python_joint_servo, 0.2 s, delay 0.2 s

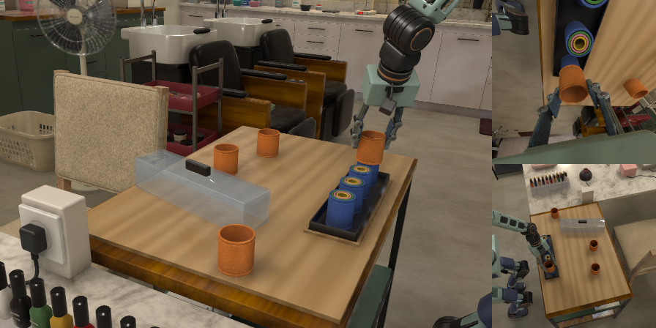R joints 42 15 43 137 -65 39 118, 402 -124 119, 20 -41 -89, 90 44 -1, 56. Torso joints 305. Base. Camera 231 885 443, 40 -84 -37, -90 -44 4
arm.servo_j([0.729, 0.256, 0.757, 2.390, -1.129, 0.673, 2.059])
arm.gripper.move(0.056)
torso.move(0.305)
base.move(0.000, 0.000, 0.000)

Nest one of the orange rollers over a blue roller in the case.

arm.servo_j([0.644, 0.375, 0.675, 2.408, -1.337, 0.670, 2.272])
arm.gripper.move(0.047)
